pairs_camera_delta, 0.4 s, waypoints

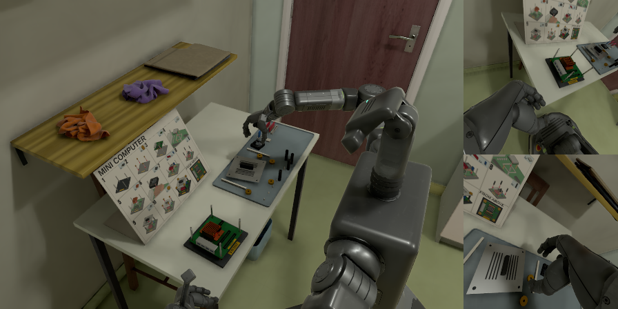R 93 -69 1411, 0 77 64, -77 -41 49, 58, tips 15 10 124, 24 83 125, 6 83 126, -10 40 66, -21 39 59. L -59 380 946, 69 25 68, 68 12 -73, 20, tips 15 -29 124, 21 -64 125, 4 -64 125, -12 -65 122, -27 -67 109. Base. Camera 990, 0 -77 -64

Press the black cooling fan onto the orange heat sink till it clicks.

R: position x=+23 y=-6 z=+153 rotation rx=-0.2 ry=-0.2 rz=-0.7 thumb thumb_x=-1 thumb_y=+0 thumb_z=+0 middle middle_x=+0 middle_y=+0 middle_z=+0 ring ring_x=+0 ring_y=+0 ring_z=+0 little little_x=+0 little_y=+0 little_z=+0 | L: position x=+0 y=+0 z=+0 grip=-1 thumb thumb_x=+0 thumb_y=+0 thumb_z=+0 index index_x=+0 index_y=+0 index_z=+1 middle middle_x=+0 middle_y=+0 middle_z=+0 ring ring_x=+0 ring_y=-1 ring_z=+0 little little_x=+0 little_y=+0 little_z=+0 | base forward=+0 left=+0 turn_left=+0.0
